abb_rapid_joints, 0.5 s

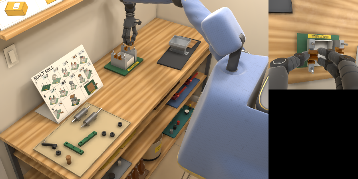R joints 109 37 -142 48 -78 50 7, 891 -616 158, -15 20 -97, 6 98 20, 20, tips 0 -21 176, 15 21 178, -15 21 178. Torso joints 666. Base. Camera -147 1031 1297, 41 -67 -63, -85 -53 1
MoveAbsJ [109.4,37.4,-142.3,48.1,-77.8,50.2,7.1], vmax, fine, tool0;
g_MoveTo 19.9;
Set_thumb [0.0,-21.4,175.9];
Set_index [15.2,20.9,177.8];
Set_middle [-15.2,21.1,177.6];
Set_torso [665.6];
Set_base [0.0,0.0,0.0];

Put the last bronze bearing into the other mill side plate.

MoveAbsJ [108.6,37.4,-141.9,47.9,-77.1,49.4,7.5], vmax, fine, tool0;
g_MoveTo 5.1;
Set_thumb [0.0,-4.7,169.1];
Set_index [15.2,7.9,173.1];
Set_middle [-15.2,8.3,172.8];
